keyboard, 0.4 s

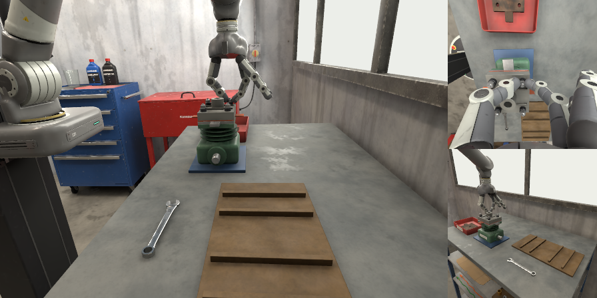R 13 118 787, 0 100 0, 99 0 -16, 8, tips 0 -17 175, 30 115 165, 0 15 178, -30 114 166. Camera 308, -2 35 94, 100 5 0

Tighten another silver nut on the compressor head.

> s1 e27 x8 thumb 0 3 -2 index 0 -1 1 middle 0 -6 -4 ring 0 -4 2
